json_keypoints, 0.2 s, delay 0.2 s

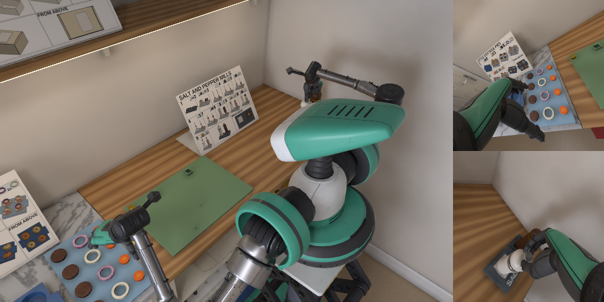R 435 -614 186, -1 0 -100, 36 -93 0, 16, tips 16 32 123, 23 63 124, 5 64 125, -10 40 63, -21 39 57. L 342 480 239, 0 0 -100, -96 -26 0, 96, tips 15 12 123, 21 -106 124, 4 -106 125, -13 -107 122, -28 -104 102. Base. Camera -231 654 1037, 52 -55 -65, -73 -69 0
{"right": {"points": [435.6, -614.4, 306.4, 428.2, -597.4, 186.5, 441.4, -631.1, 186.4], "thumb": [15.7, 32.0, 123.4], "index": [23.1, 62.9, 124.2], "middle": [5.4, 63.5, 125.0], "ring": [-9.7, 40.0, 63.1], "little": [-20.8, 39.4, 57.1]}, "left": {"points": [341.7, 480.2, 359.1, 285.9, 464.5, 239.0, 397.8, 495.2, 239.1], "thumb": [15.1, 12.0, 123.1], "index": [21.1, -105.7, 124.2], "middle": [4.0, -106.2, 125.3], "ring": [-12.5, -106.9, 121.5], "little": [-28.1, -104.4, 102.2]}, "base": [0.0, 0.0, 0.000]}

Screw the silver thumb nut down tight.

{"right": {"points": [435.5, -616.1, 306.9, 435.4, -605.5, 186.8, 434.0, -627.4, 186.9], "thumb": [15.6, 43.0, 120.4], "index": [22.6, 57.9, 122.9], "middle": [5.8, 54.6, 121.6], "ring": [-9.7, 39.9, 59.0], "little": [-20.2, 40.6, 53.4]}, "left": {"points": [341.9, 480.4, 358.9, 286.2, 464.7, 238.8, 398.0, 495.4, 238.9]}, "base": [-0.1, -0.1, 0.000]}
